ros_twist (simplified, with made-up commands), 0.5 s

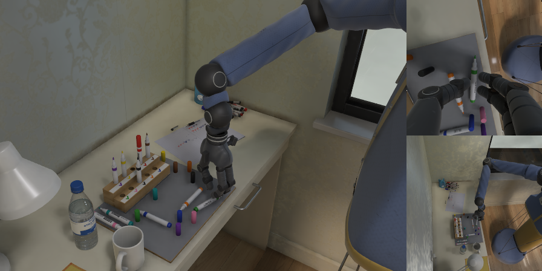R 580 -227 66, 0 1 -100, -94 35 0, 13, tips 0 -18 177, 15 17 178, -15 17 178. Base. Camera 151 670 922, 39 -74 -56, -88 -48 3

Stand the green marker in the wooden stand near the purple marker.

twist: {linear: {x: 0.001, y: 0.001, z: -0.041}, angular: {x: -0.01, y: -0.02, z: 0.02}}
gripper: {position: 0.013}
thumb: {thumb_x: 0.000, thumb_y: 0.000, thumb_z: 0.000}
index: {index_x: 0.000, index_y: 0.000, index_z: 0.000}
middle: {middle_x: 0.000, middle_y: 0.000, middle_z: 0.000}
cmd_vel: {linear: {x: 0.000, y: 0.000}, angular: {z: 0.000}}
